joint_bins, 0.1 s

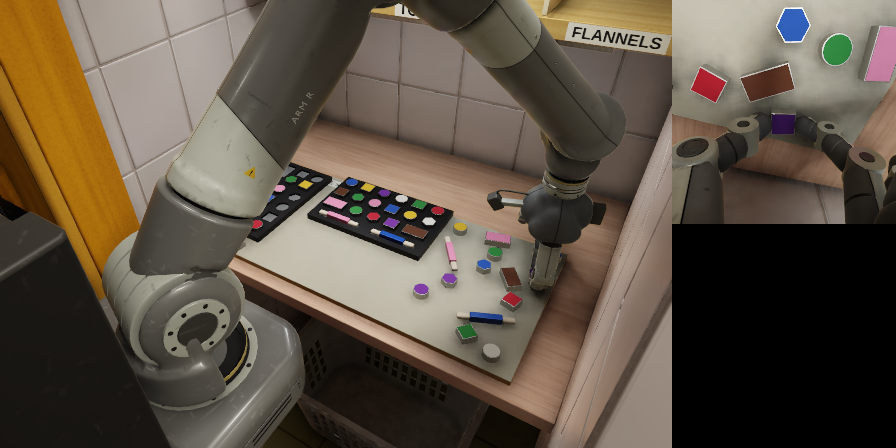R joints 21 35 -13 101 0 51 -71, 546 -286 37, 5 1 -100, 96 27 5, 22, tips 0 -24 176, 30 121 160, 0 21 178, -30 121 160. Torso joints 728. Camera -145 -361 647, 64 45 -63, 55 -83 -4

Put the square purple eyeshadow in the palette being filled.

127 126 127 127 126 131 128 12 128 128 128 128 127 130 128 128 128 128 127 130 128
